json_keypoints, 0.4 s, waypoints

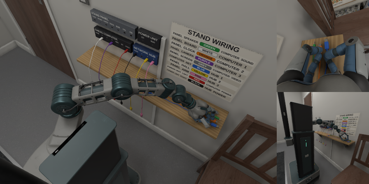R -434 -562 798, -70 -28 -66, 48 50 -72, 10, tips 0 -14 157, 21 0 125, 0 16 156, -18 0 157. Base. Camera -399 66 1693, 35 -50 -80, -82 -58 0
{"arm": {"points": [-350.1, -528.4, 876.6, -441.1, -569.6, 808.4, -426.5, -554.5, 786.6], "thumb": [0.0, -13.8, 157.1], "index": [20.8, 0.0, 124.7], "middle": [0.0, 15.5, 156.2], "ring": [-17.8, 0.0, 157.5]}, "base": [0.0, 0.0, 0.000]}

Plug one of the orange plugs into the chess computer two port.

{"arm": {"points": [-343.8, -539.0, 892.7, -439.0, -570.7, 825.0, -424.5, -552.2, 803.5], "index": [20.8, 0.0, 124.6], "middle": [0.0, 17.9, 157.0], "ring": [-17.3, 0.0, 157.5]}, "base": [-0.2, 0.0, 0.000]}
